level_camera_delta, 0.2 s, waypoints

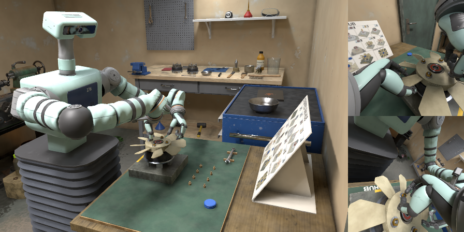R -111 444 1029, 0 100 0, -23 0 97, 5, tips 15 27 90, 15 52 91, 6 37 60. L -22 463 1073, -46 76 -45, -70 0 71, 19, tips 13 -17 105, 13 -61 106, 5 -36 63. Base. Camera 583, -1 32 95, 100 4 0

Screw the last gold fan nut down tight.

R500500500500500500496t500503500i500498500m499500503 L500500499501500500495t500498500i500503499m500500500 B500500500
